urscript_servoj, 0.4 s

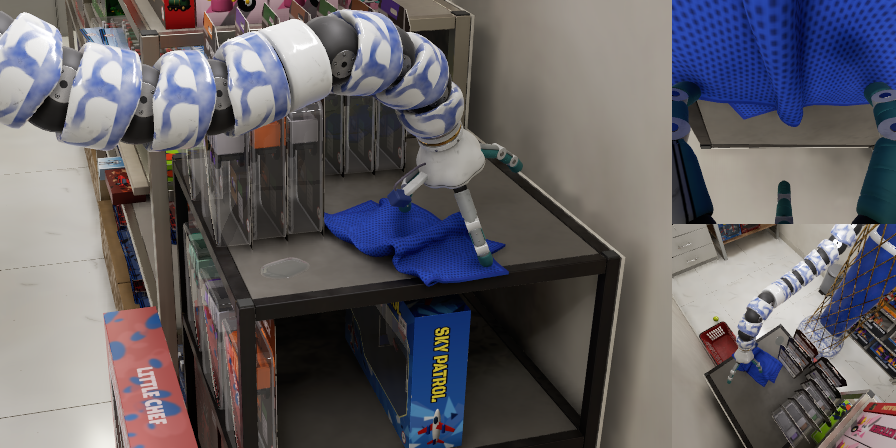R joints -26 12 15 16 34 -25 -66, 906 -16 885, 43 27 -86, 11 93 35, 142, tips 0 -95 137, 81 47 139, -81 47 139. Torso joints 727. Camera 344 -1243 1472, 26 87 -41, 96 -29 1
servoj([-0.4574, 0.2163, 0.2551, 0.2741, 0.5856, -0.4302, -1.1589])
rq_move(0)
set_thumb([0.000, -0.095, 0.137])
set_index([0.081, 0.047, 0.139])
set_middle([-0.081, 0.047, 0.139])
set_torso([0.727])

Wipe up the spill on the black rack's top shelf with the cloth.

servoj([-0.5336, 0.2294, 0.2638, 0.2497, 0.4849, -0.4111, -0.9972])
set_thumb([0.000, -0.104, 0.130])
set_index([0.091, 0.052, 0.132])
set_middle([-0.091, 0.053, 0.133])
